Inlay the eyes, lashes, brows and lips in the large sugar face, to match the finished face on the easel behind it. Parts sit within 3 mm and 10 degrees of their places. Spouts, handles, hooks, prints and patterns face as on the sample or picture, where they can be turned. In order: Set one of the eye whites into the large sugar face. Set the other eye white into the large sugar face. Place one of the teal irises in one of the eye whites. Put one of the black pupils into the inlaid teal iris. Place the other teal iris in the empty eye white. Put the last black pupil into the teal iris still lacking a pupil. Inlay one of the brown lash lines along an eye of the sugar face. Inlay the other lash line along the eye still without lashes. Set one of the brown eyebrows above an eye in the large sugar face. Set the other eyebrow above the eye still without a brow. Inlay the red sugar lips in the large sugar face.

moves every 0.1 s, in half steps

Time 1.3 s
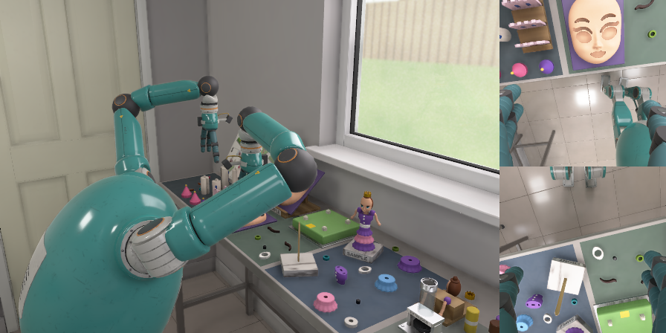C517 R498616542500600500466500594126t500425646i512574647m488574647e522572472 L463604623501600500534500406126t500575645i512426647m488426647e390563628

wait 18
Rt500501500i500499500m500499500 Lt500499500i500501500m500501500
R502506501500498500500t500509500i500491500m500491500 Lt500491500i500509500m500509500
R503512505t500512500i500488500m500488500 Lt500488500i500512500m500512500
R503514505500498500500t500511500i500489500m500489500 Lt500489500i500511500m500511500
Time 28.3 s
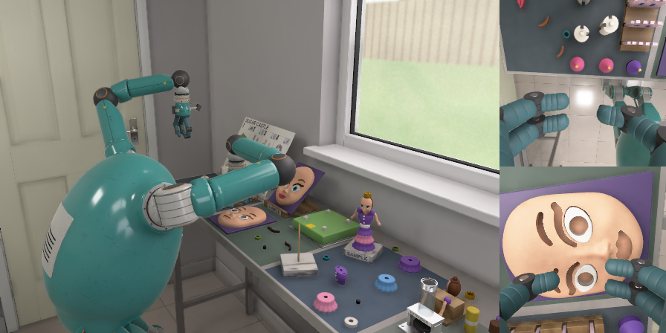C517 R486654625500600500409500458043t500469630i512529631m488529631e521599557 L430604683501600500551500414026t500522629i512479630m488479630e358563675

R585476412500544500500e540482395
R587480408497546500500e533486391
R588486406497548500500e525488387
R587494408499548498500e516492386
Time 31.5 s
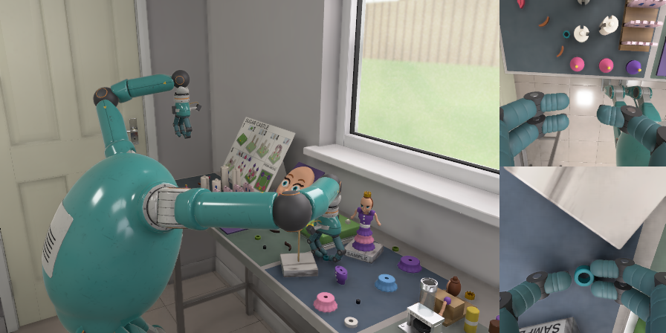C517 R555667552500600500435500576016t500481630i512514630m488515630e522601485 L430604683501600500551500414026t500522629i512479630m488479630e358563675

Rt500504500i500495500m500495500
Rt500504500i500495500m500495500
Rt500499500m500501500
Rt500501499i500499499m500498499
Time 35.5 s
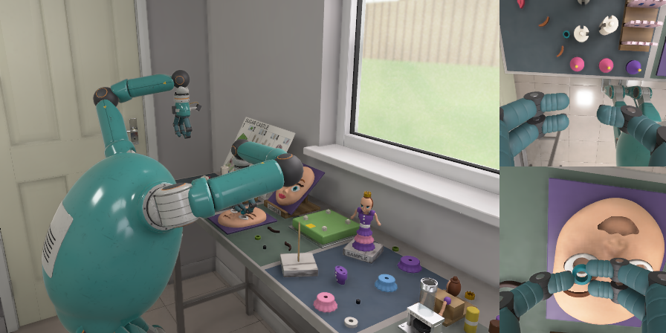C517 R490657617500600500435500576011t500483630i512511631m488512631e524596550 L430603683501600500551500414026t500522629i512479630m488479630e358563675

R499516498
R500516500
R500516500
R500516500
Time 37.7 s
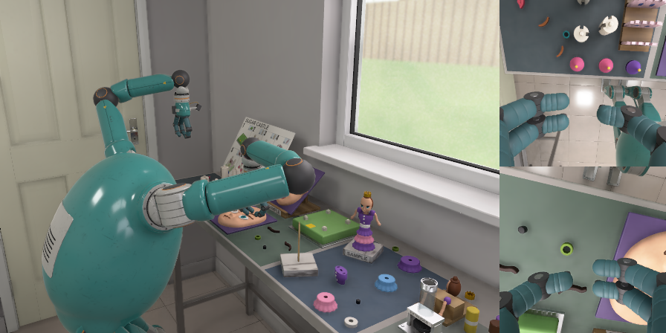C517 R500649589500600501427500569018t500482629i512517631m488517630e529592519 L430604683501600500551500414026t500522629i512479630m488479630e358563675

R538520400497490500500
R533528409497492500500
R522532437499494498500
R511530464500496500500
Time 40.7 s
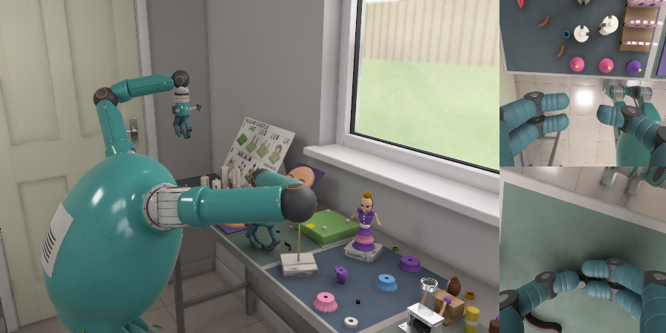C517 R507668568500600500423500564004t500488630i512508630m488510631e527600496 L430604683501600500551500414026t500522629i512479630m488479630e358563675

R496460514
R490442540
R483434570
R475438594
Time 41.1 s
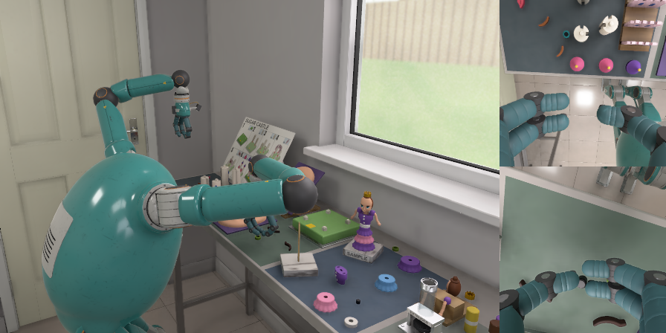C517 R505657576500600500423500564004t500488630i512508630m488510631e528596505 L430603683501600501551500414026t500522629i512479630m488479630e358563675

R470450607e509476621
R467472615e499486629
R468490619e491496628
R468500619501500502500e481500623
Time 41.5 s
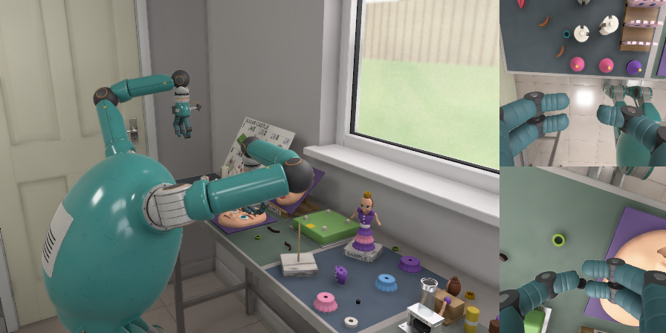C517 R498650600500600499423501563003t500488630i512508630m488509631e529593532 L430603683501600501551500414026t500522629i512479630m488479630e358563675

R470502612
R475508584
R484512553
R494512524
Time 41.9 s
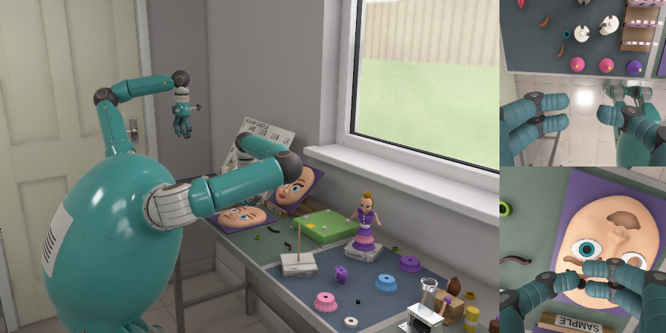C517 R493651619500600499423501563003t500488630i512508630m488509631e524595550 L430604683501600500551500414026t500522629i512479630m488479630e358563675

hold
R500500500
hold
hold
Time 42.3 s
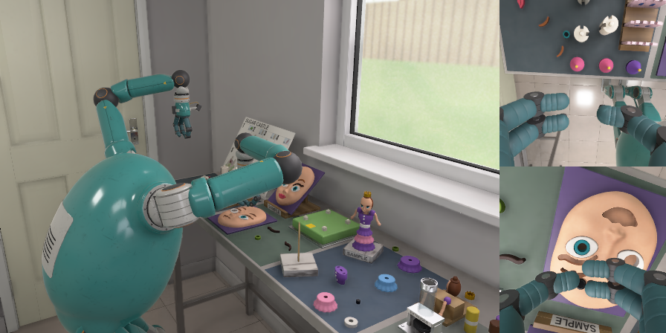C517 R493652620500600500423500563003t500488630i512508630m488509631e524595551 L430604683501600500551500414026t500522629i512479630m488479630e358563675

Rt500501499
R496506495
R489516491m500499500
R483522483
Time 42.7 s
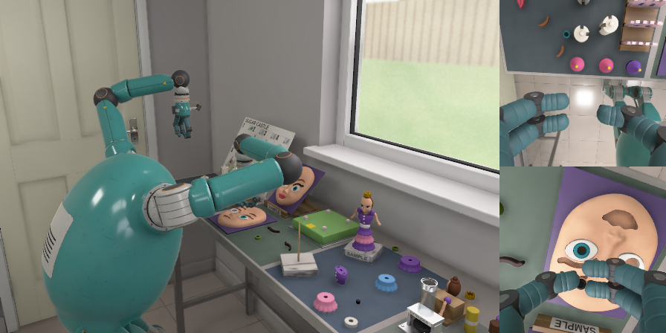C517 R492653619500600500423500563003t500488630i512508630m488509631e524596551 L430604683501600500551500414026t500522629i512479630m488479630e358563675

R479524481
R481522484
R491520492
R497518497
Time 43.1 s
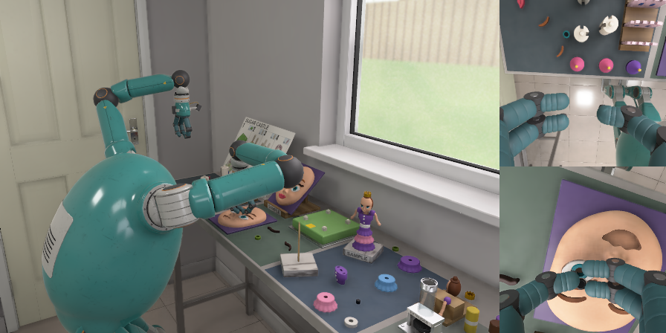C517 R488658616500600500423500563003t500488630i512508630m488509631e525598550 L430603683501600500551500414026t500522629i512479630m488479630e358563675

R499516498
R500512500
R500510500
hold
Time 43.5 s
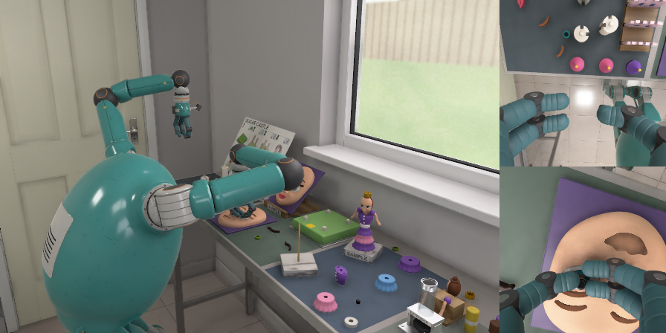C517 R488661616500600500423500563003t500488630i512508630m488509631e525600550 L430604683501600500551500414026t500522629i512479630m488479630e358563675

hold
hold
hold
Rt500501500m500499500
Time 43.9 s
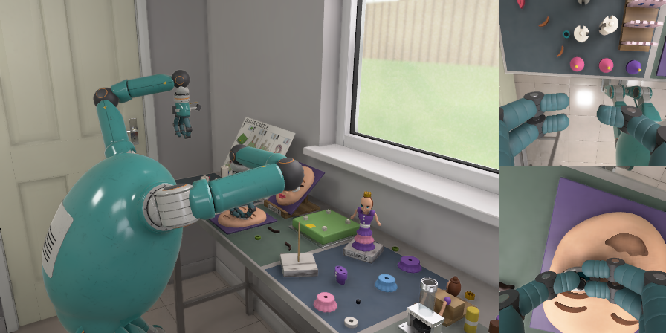C517 R488661615500600500423500563003t500488630i512508630m488509631e525600550 L430604683501600500551500414026t500522629i512479630m488479630e358563675

Rt500498500i500502500m500502500
R501498502t500497500i500503500m500503500
R501492502t500495500i500505500m500505500
R500484500i500507500m500506500
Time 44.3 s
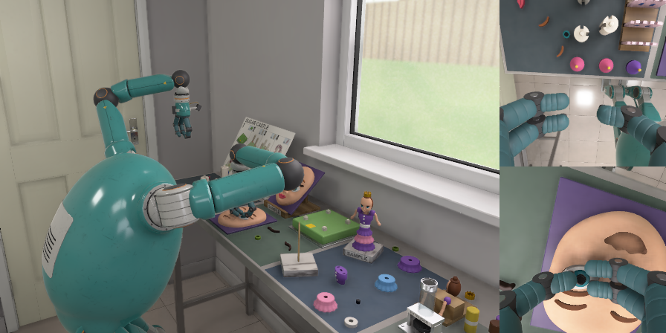C517 R488660616500600500423500563010t500485630i512511630m488512631e525599550 L430604683501600500551500414026t500522629i512479630m488479630e358563675

R501474502
R505462503e496474498
R512450508m500501500e495466497
R518444511
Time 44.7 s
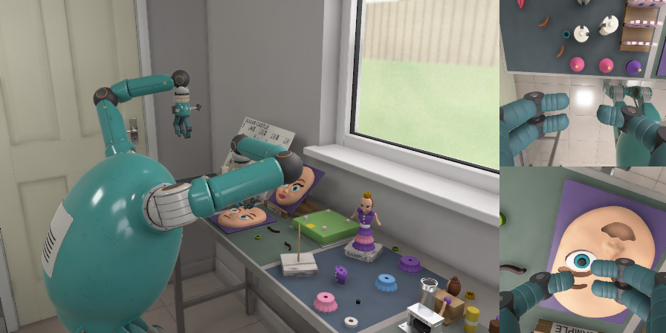C517 R490651617500600500423500563015t500483630i512516631m488516631e524594549 L430604683501600500551500414026t500522629i512479630m488479630e358563675

R518452511
R513464510
R507482505
hold
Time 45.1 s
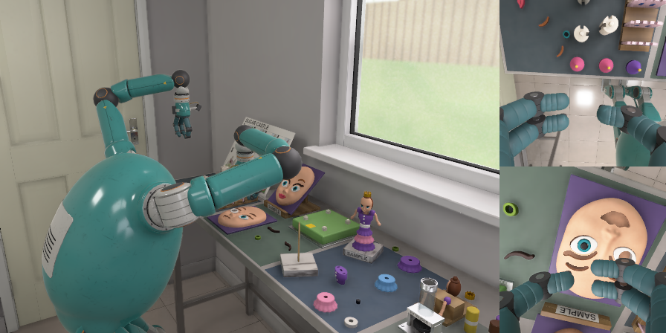C517 R492644618500600500423500563016t500483630i512516631m488516631e523591550 L430604683501600500551500414026t500522629i512479630m488479630e358563675

hold
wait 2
L498504507
L496508517499496498500
L495514528499494496500
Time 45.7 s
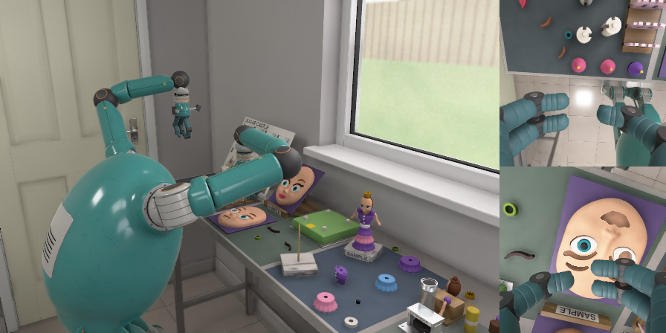C517 R492644618500600500423500563016t500483630i512516631m488516631e523591550 L429605686502600500553499415026t500522629i512479630m488479630e357564675

L494522536498494494500
L494532542496494495500e488540529
L495540546496492495500e493546535
L500548547497494497500e499550535
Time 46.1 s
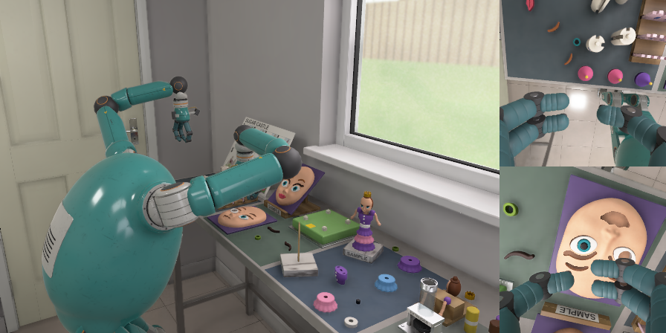C517 R492644619500600500423500563016t500483630i512516631m488516631e523591550 L429612695506600497557495418026t500522629i512479630m488479630e355572681

L509554545497496497500e507552536
L515558540497498500500e514552538
L523558533498500501500e524548537
L529558525501504504500e530542535
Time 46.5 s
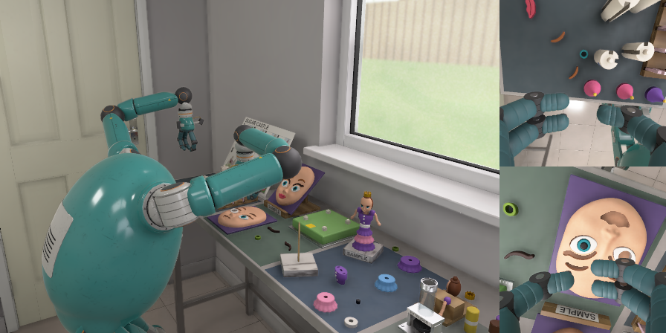C517 R492645618500600500423500563016t500483630i512516631m488516631e523591550 L433624703506600495557493418026t500522629i512479630m488479630e358583689

L532554520502506506500e534536531
L534546516504506505500
L532540510504506505500
L529530507504506505500e531516515
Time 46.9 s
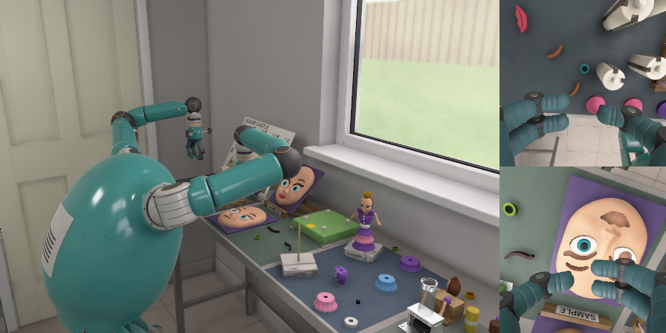C517 R492645618500600500423500563016t500483630i512516631m488516631e523591550 L440634706502600497553497416026t500522629i512479630m488479630e365590695

L522520505505506503500e525508511
L517512501504504502500e515502505
L507510499
hold
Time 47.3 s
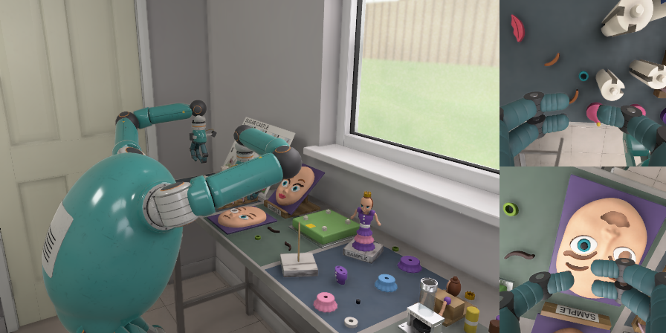C517 R492644618500600500423500563016t500483630i512516631m488516631e523591550 L443636706500600500552500414026t500522629i512479630m488479630e369591697

hold
hold
L500506500500514500500
L500516500500532500500
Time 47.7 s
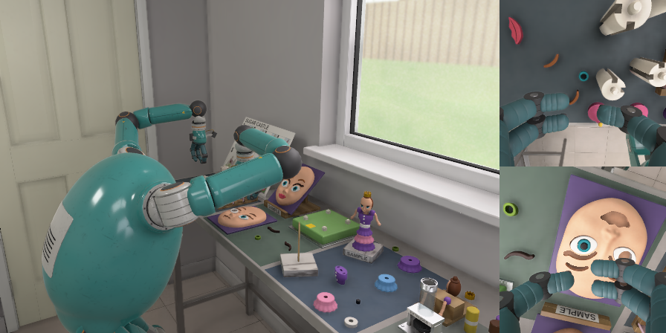C517 R492645618500600500423500563016t500483630i512516631m488516631e523591550 L443637706500600500545500411026t500522629i512479630m488479630e369591697

L500526500500548500500
L500532500500560500500
L500536500500568500500
L499538498500572500500
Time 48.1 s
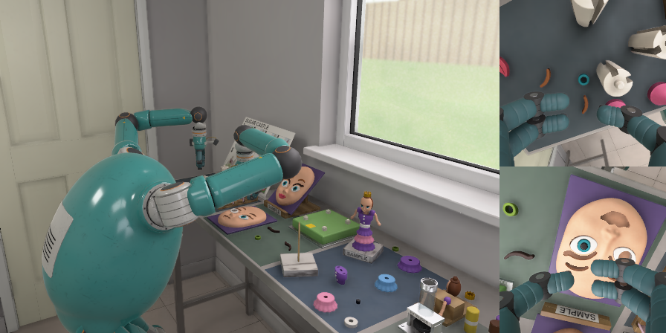C517 R492645618500600500423500563016t500483630i512516631m488516631e523591550 L443644706500600500502500400026t500522629i512479630m488479630e369592697

L499536498502572499500
L500536500500570500500
L500536500500568500500
L500536500500564500500
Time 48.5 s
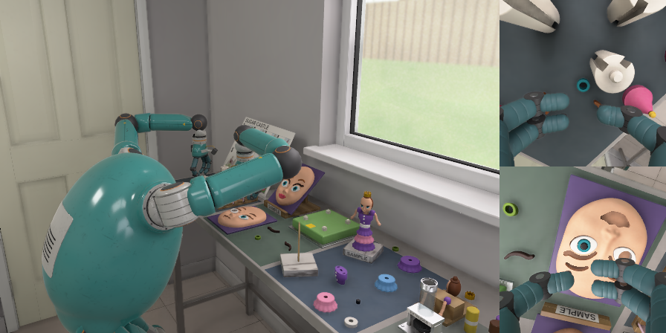C517 R492645618500600500423500563016t500483630i512516631m488516631e523591550 L443652706500600501452501412026t500522629i512479630m488479630e368593697

L499534498500546500500
L499530498500528500500
L500518500
L500508500500504500500
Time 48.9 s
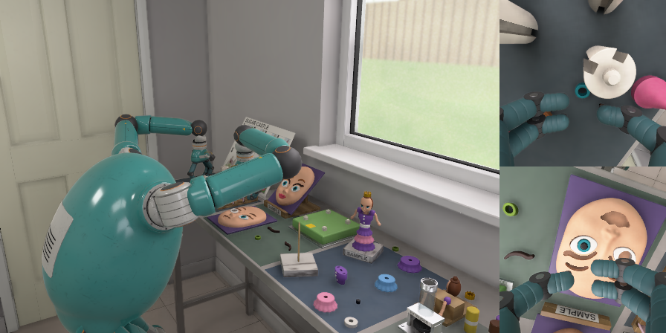C517 R492645618500600500423500563016t500483630i512516631m488516631e523591550 L443657706500600501437501422026t500522629i512479630m488479630e368594697

hold
hold
L500524497
L500548494497500500500
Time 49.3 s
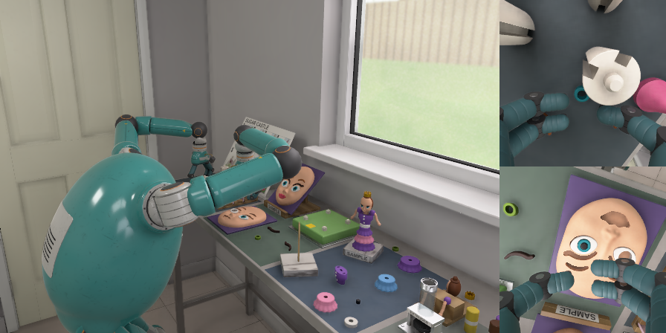C517 R492644618500600500423500563016t500483630i512516631m488516631e523591550 L443661705500600501437500423026t500522629i512479630m488479630e368594697

L500552494
L502540499
L500530500
L498522501
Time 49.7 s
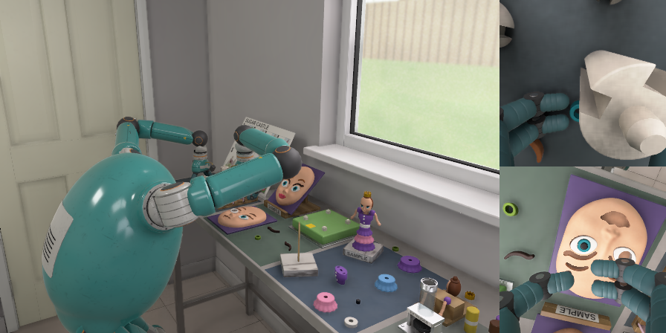C517 R492644618500600500423500563016t500483630i512516631m488516631e523591550 L443669705500600500437500423026t500522629i512479630m488479630e370597698

L500512500
Li500500501m500500501
hold
L500508500500500500500t500499501
Li500500502
R503500497 L499506498t500496500i500503501m500503501
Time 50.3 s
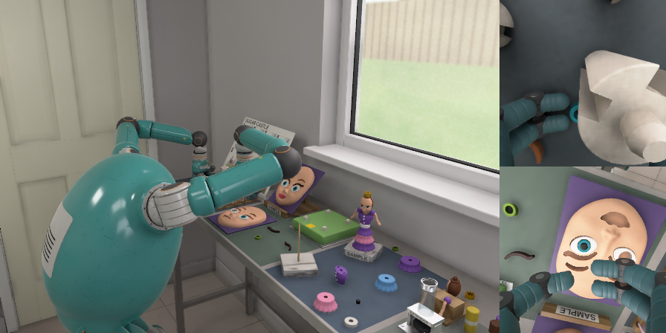C517 R492645618500600500423500563016t500483630i512516631m488516631e523591550 L443669705500600500437500422026t500522629i512479630m488479630e369597698

R514500480500502500500 L500498500t500495501i500504501m500504501
R529500457500506500500 L500490500i500505500m500505500
R550500432500510500500 L499490498t500497500i500505500m500505500
R565500416500510500500 Lt500497500i500505500m500505500
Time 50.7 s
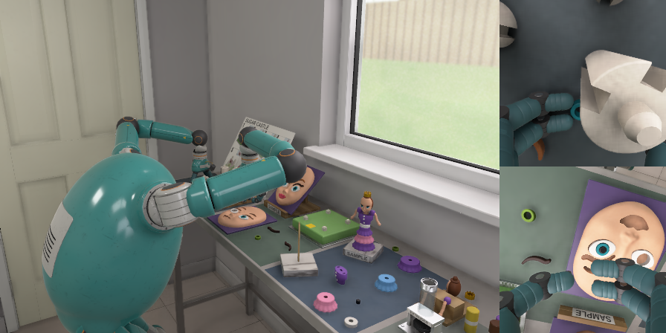C517 R498645610500600500425500566016t500483630i512516631m488516631e527591540 L443667705500600500437500422017t500518630i512484630m488484631e369596698

R580500411500512500500e518502395 Li500505500m500505500
R588500415497512500500e510502397 Lt500497500i500505500m500505500
R593500421497512500500e503504408 Lt500501500i500501500m500501500
R594502425499512498500e497504413 Lt500499498i500501499m500501499
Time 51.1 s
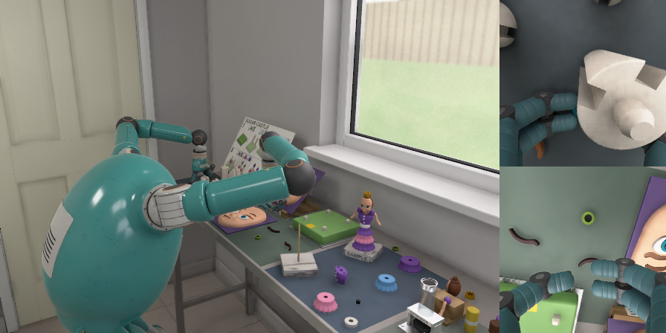C517 R516645592500600500431500573016t500483630i512516631m488516631e529593518 L443667705500600500437500422012t500516630i512487631m488487631e369596698

R593500424499512498500e491498416 Lt500498498m500502498
R590502421497512500500 Lt500497499i500502499m500502499
R585498415499512498500
R577500408500512500500
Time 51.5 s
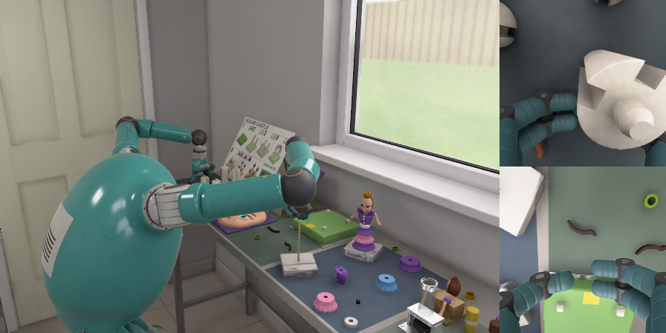C517 R536645575500600500438500578016t500483630i512516631m488516631e527593501 L443667705500600500437500422012t500516629i512487631m488487631e369596698

R568500401500512500500 Lt500498499
R558500395499512498500
R547498389499512498500
R536498385497512500500 L500498500
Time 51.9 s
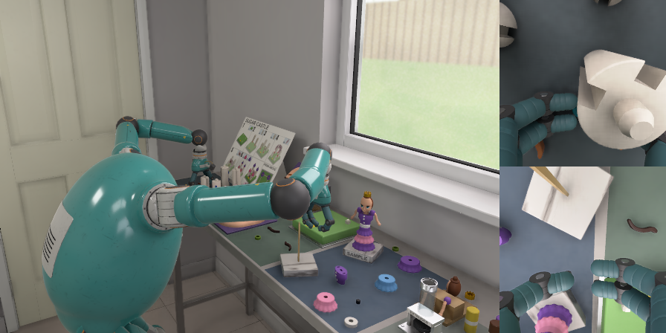C517 R549644553500600501445499584016t500483630i512516631m488516631e520593483 L443667705500600500437500423012t500516629i512487631m488487631e369596698

R528500382497512500500 L500482500
R521500383499512498500 L501462502
R517498381500512500500 L501434502
R517500381498512501500 L503412497i500503499
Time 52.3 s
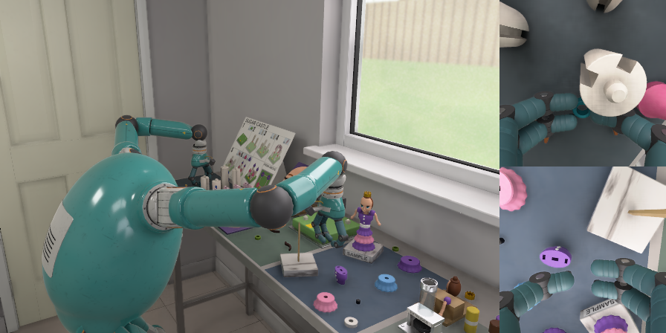C517 R554644528500600501453500588016t500483630i512516631m488516631e508591468 L443659705500600500437500423012t500516629i512487631m488487631e368594697

R521510383498512501500 L508398485
R529520389500512500500 L515402469
R538534400500512500500 L530430440i500503498m500503499e532494507
R541546413499510498500 L544464413e550504513
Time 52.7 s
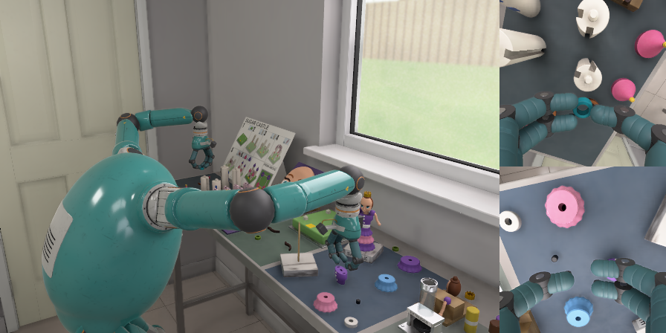C517 R561649504500600501461499592016t500483630i512516631m488516631e499589460 L446640698500600500437500422012t500516629i512487631m488487631e372592698

R532548439497506500500 L551486399
R520540465498504501500 L551498396
R510522487500502500500 L551502396
L550502395
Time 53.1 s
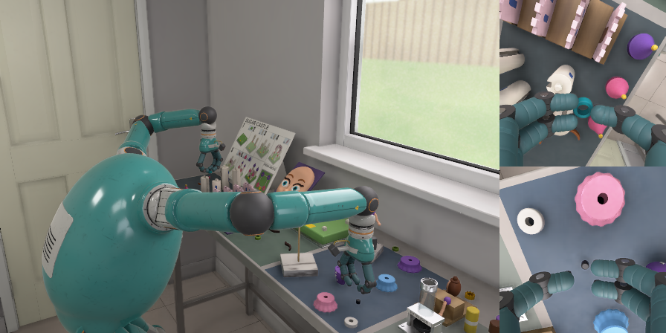C517 R566657494499600500465500594016t500483630i512516631m488516631e500591460 L457638676500600501437501423012t500516630i512488631m488488631e388596701

L550502395e598510498
L550506395
L549516398
L549528400
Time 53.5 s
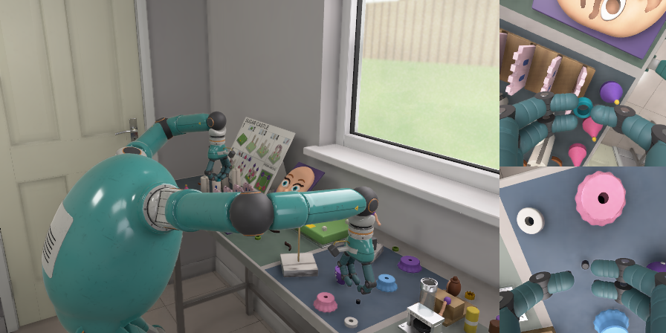C517 R566657494500600500465500594016t500483630i512516631m488516631e499591460 L467640654500600501437501423012t500516630i512488631m488488631e410599699

L544540407
L539546417
L528544440e557516475
L517536464e531516487
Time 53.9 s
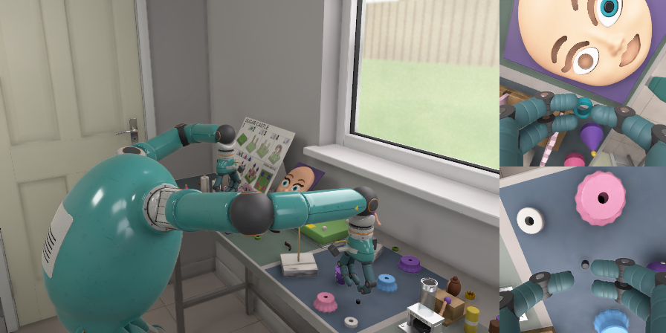C517 R566657494500600500465500594016t500483630i512516631m488516631e499590460 L475649636500600501437500423012t500516630i512488631m488488631e428603693

L507520486e512512495
L502510496e503508500
Le497500503
R500502500
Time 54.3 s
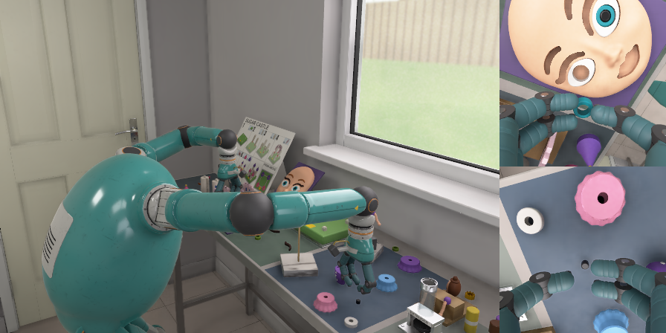C517 R566657494500600500465500594016t500483630i512516631m488516631e499591460 L476651634500600500437500422012t500516630i512488631m488488631e430605692

L500500500
L509508495
L519516489
L527522482
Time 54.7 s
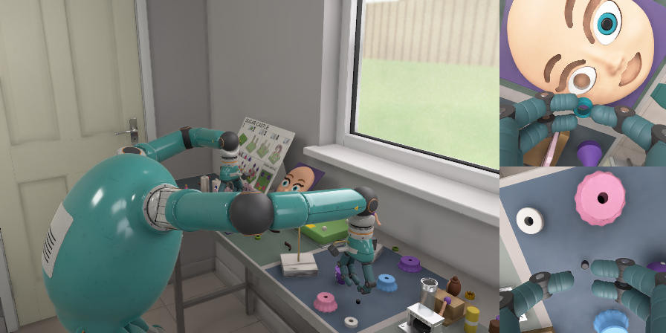C517 R566657494500600500465500594016t500483630i512516631m488516631e500591460 L479654633500600500437500423012t500516630i512488631m488488631e432606691

L527520482
L518520490
L507518496
L500516500
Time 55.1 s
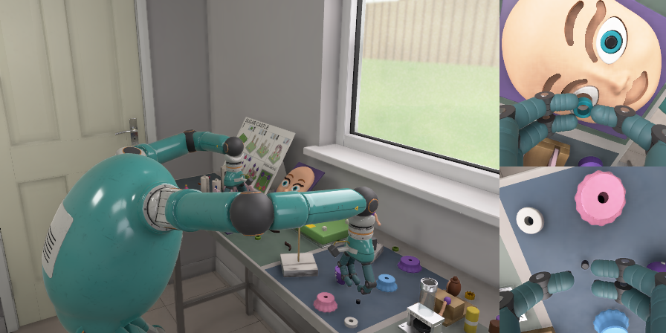C517 R566657494500600500465500594016t500483630i512516631m488516631e500591460 L482658631500600500437500422012t500516630i512488631m488488631e436609689

L500514500
L500516500
L500516500
L500510500
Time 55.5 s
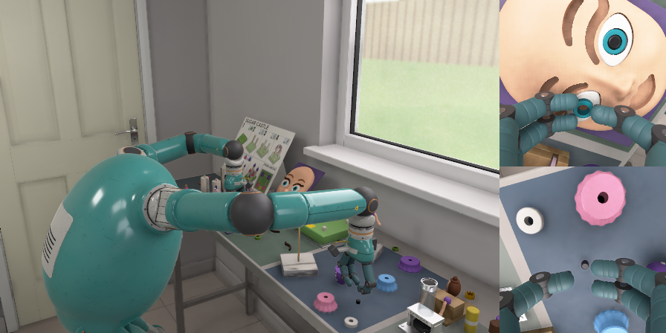C517 R566657494500600500465500594016t500483630i512516631m488516631e500591460 L482661631500600500437500422012t500516630i512488630m488488631e435611689

hold
hold
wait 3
R512512495 Li500502499m500502499
R521526490 L500500500t500499500i500501500m500501500
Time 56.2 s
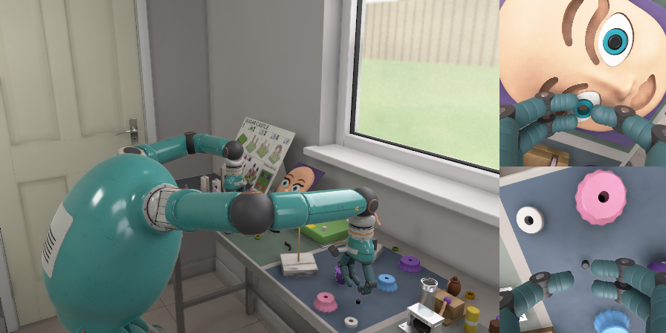C517 R566658494500600500465500594016t500483630i512516631m488516631e500591460 L482661631500600500437500423012t500517630i512488630m488488631e435611689

R528538487 L500498500t500501500i500499500m500499500
R531540487 Lt500502500i500498500m500498500
R522536492 L500492500t500504500i500496500m500496500
R509530495 L500482500t500502500i500495500m500495500
